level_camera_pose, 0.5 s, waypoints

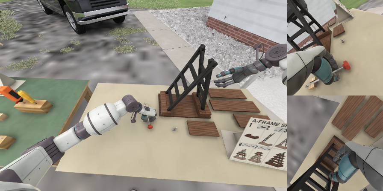R 475 443 506, -93 37 6, 37 92 11, 44, tips 21 25 153, 29 90 155, 6 90 154. L 38 724 366, 0 100 0, -97 0 -23, 20, tips 21 -37 153, 30 -77 155, 6 -78 154. Base. Head 4 50. Camera 1472, 0 77 64, 100 0 0
R619611376407537506537592511044t500500500i500500500m500500500 L509681341500600500403500477020t500500500i500500500m500500500 B500500500 E500500

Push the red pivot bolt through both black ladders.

Rt500500501 L509681341500600500403500477003t500493500i500512500m500510500 E499500
